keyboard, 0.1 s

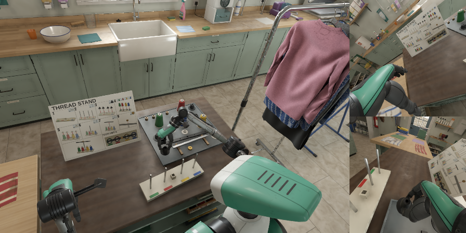R 23 896 701, 8 93 -35, -96 -1 -27, 11, tips 15 28 124, 15 65 126, 6 44 68, -10 40 60, -21 40 54. L -271 681 299, 0 100 0, 57 0 -82, 96, tips 15 12 123, 21 -106 124, 4 -106 125, -13 -107 122, -28 -104 102. Base. Camera 975, 6 68 73, 100 -8 0

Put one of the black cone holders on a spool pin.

R> a7 r13 s18 q1 x11
